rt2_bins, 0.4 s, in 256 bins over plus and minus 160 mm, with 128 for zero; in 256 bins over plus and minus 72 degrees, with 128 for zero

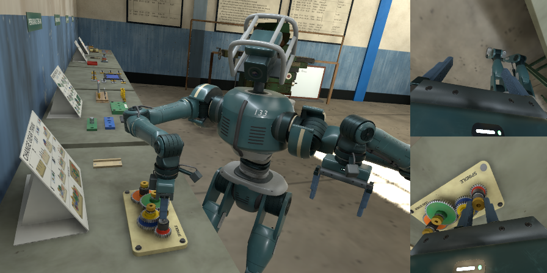R 489 -39 99, 0 -2 -100, 78 62 -1, 25. L 272 373 209, -1 0 -100, 0 -100 0, 110. Base. Camera 1051 427 607, -80 -50 -34, -56 82 10

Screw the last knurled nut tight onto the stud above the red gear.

0 127 129 121 128 128 128 219 128 128 128 128 128 128 0 128 128 128
